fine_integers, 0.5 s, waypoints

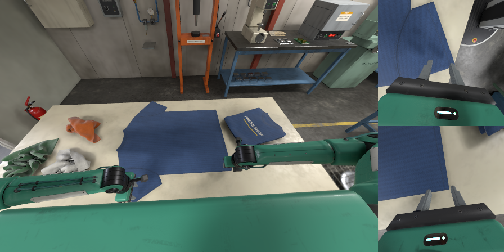R 375 -239 859, 20 -1 -98, 0 -100 1, 50. L 273 259 845, -1 0 -100, -100 0 1, 45. Base. Head -3 52. Camera 130 -3 1526, 62 -3 -79, -5 -100 0
37454,-23868,85900,31197,9,3078,5045,27306,25867,84468,22207,-22119,-19,4461,0,0,0,-504,9001

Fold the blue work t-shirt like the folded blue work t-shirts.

37565,-22774,82425,31194,20,3207,5045,26023,25840,81937,22206,-22124,-3,4461,1,-8,2,-518,8994
